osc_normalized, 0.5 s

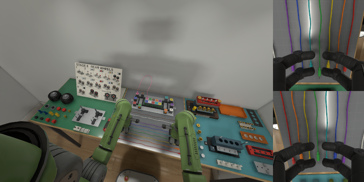R 396 -167 897, 0 0 -100, 100 -3 0, 12, tips 18 -14 131, 18 14 130, -18 15 130, -18 -14 130. L 404 150 895, 0 0 -100, -100 4 0, 12, tips 18 14 130, 18 -14 130, -18 -14 131, -18 14 131. Base. Camera 108 16 1631, 65 14 -75, 21 -98 0

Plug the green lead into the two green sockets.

[-0.008, -0.007, -0.031, 0.000, 0.000, 0.000, 0.80, 0.000, 0.000, 0.000, 0.000, 0.000, 0.000, 0.000, 0.000, 0.000, 0.000, 0.000, 0.000, -0.006, 0.001, -0.025, 0.000, 0.000, 0.000, 0.81, 0.000, 0.000, 0.000, 0.000, 0.000, 0.000, 0.000, 0.000, 0.000, 0.000, 0.000, 0.000, 0.000, 0.000, 0.000]
